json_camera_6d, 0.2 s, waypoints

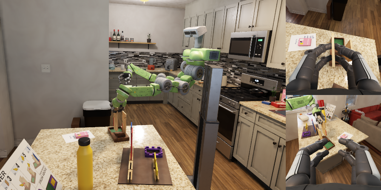R -177 -123 1912, -27 57 -78, -96 -10 26, 27, tips 18 -22 147, 18 21 146, -18 21 147, -18 -21 147. L -188 100 1507, -29 49 82, 92 -8 38, 0, tips 19 6 145, 18 -9 146, -18 -7 145, -18 6 145. Base. Camera 1620, 4 -97 -24
{"right": {"position": [-0.177, -0.123, 1.912], "rotation": [-0.073, -0.817, -0.572, -0.960, -0.099, 0.263], "gripper": 0.027, "thumb": [0.018, -0.022, 0.147], "index": [0.018, 0.021, 0.146], "middle": [-0.018, 0.021, 0.147], "ring": [-0.018, -0.021, 0.147]}, "left": {"position": [-0.188, 0.100, 1.507], "rotation": [-0.251, -0.870, 0.425, 0.923, -0.082, 0.377], "gripper": 0.000, "thumb": [0.019, 0.006, 0.145], "index": [0.018, -0.009, 0.146], "middle": [-0.018, -0.007, 0.145], "ring": [-0.018, 0.006, 0.145]}, "base": [0.000, 0.000, 0.000]}

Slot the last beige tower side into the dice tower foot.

{"right": {"position": [-0.177, -0.123, 1.911], "rotation": [-0.073, -0.817, -0.572, -0.960, -0.098, 0.263], "gripper": 0.027, "thumb": [0.018, -0.022, 0.146], "index": [0.018, 0.022, 0.146], "middle": [-0.018, 0.022, 0.146], "ring": [-0.018, -0.021, 0.146]}, "left": {"position": [-0.192, 0.109, 1.532], "rotation": [-0.240, -0.871, 0.430, 0.931, -0.081, 0.357], "gripper": 0.000, "thumb": [0.018, -0.026, 0.122], "index": [0.018, 0.037, 0.109], "middle": [-0.018, 0.035, 0.111], "ring": [-0.018, -0.036, 0.111]}, "base": [0.000, 0.000, 0.000]}
